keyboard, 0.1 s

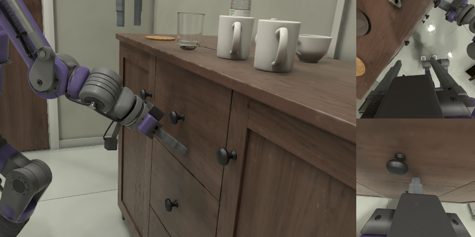R 27 320 761, 71 63 32, 41 0 -91, 0. L -126 49 961, 0 100 0, -36 0 -93, 80. Camera 337, 2 31 95, 100 -6 0

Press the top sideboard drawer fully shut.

R> a4 r4 s2
